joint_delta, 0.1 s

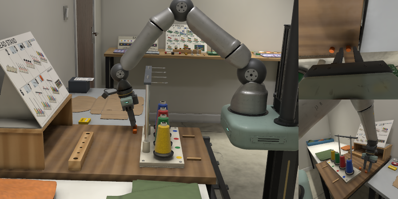R joints 16 46 16 99 -16 53 6, 518 -40 830, -26 -1 -97, 4 -100 0, 31. Torso joints 518. Camera 442 1478 1353, 1 -96 -27, -100 -1 2

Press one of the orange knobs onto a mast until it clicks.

R498510496506497483502500
